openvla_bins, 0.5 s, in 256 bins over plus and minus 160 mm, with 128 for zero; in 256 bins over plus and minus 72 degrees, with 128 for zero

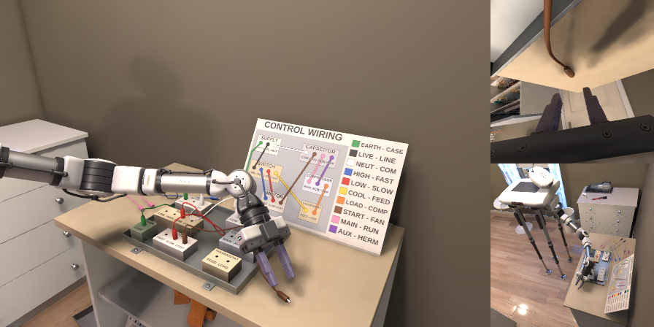R 77 243 725, 39 86 -34, 85 -19 49, 36. Base. Camera 560, 1 -92 -39

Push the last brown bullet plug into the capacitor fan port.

129 156 139 128 128 128 83 128 128 128
